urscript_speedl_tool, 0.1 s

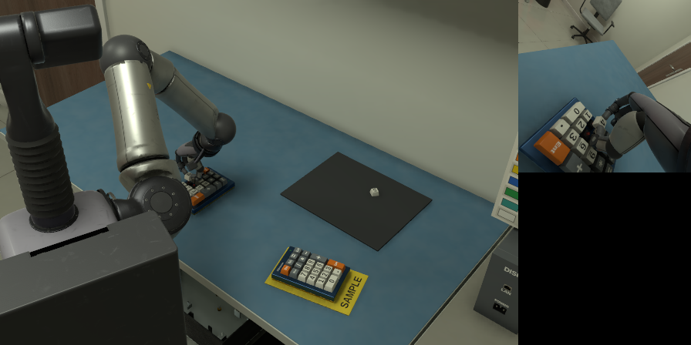R -157 944 1166, 0 100 0, -74 0 68, 5, tips 14 25 90, 15 50 92, 6 37 57, -8 34 52. Base. Camera 1787, 1 62 78, 100 -1 0

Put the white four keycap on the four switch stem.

speedl(in_tool([0.000, 0.000, 0.000, 0.00, 0.00, 0.00]), a=5)
rq_move(247)
set_thumb([0.000, 0.000, 0.000])
set_index([0.000, 0.000, 0.000])
set_middle([0.000, 0.000, 0.000])
set_ring([0.000, 0.000, 0.000])
set_base([0.000, 0.000, 0.00])
